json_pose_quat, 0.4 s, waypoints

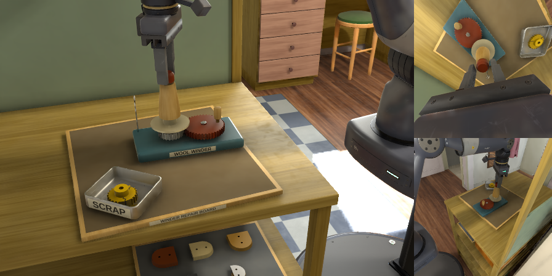R 599 -123 173, 0 0 -100, 58 82 0, 36. Base. Camera 846 663 499, -34 -80 -50, -92 40 -2
{"arm": {"position": [0.599, -0.123, 0.173], "rotation": [0.001, -0.302, -0.953, 0.002], "gripper": 0.036}, "base": [0.000, 0.000, 0.000]}

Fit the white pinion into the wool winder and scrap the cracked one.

{"arm": {"position": [0.599, -0.124, 0.174], "rotation": [0.002, 0.145, -0.989, -0.002]}}
